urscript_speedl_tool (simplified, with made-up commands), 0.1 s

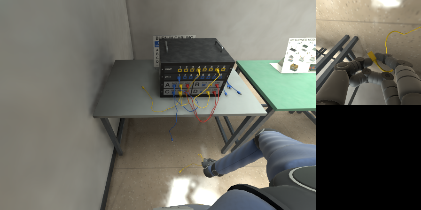R 473 1256 486, 38 71 59, -92 35 17, 0, tips 0 0 168, 15 25 176, -15 -24 120. Base. Head -14 46. Camera 1572, 0 72 69, 100 0 0

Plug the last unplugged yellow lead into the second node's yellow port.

speedl(in_tool([0.000, 0.000, 0.000, 0.00, 0.00, 0.00]), a=5)
rq_move(255)
set_thumb([0.000, 0.000, 0.000])
set_index([0.000, 0.000, 0.000])
set_middle([0.000, 0.000, 0.000])
set_base([0.000, 0.000, 0.00])
set_head([0.00, 0.00])
